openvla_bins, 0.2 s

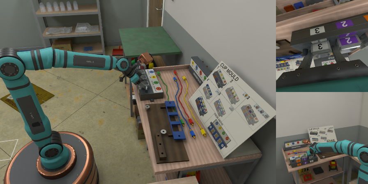R 43 -49 1276, 66 52 54, -17 -60 78, 61. Camera 1671, 0 -79 -61

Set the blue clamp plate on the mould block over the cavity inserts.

128 109 113 128 126 125 142
